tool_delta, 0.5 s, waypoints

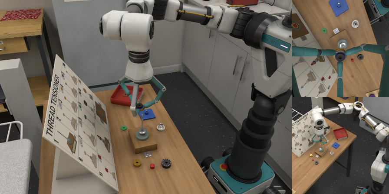R -16 512 619, 0 100 0, 74 0 -67, 28, tips 0 -20 166, 17 11 166, -18 9 167. Camera 640, 1 58 81, 100 -1 0

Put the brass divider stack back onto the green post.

R500513511500500500485t500508496i491492495m513495494
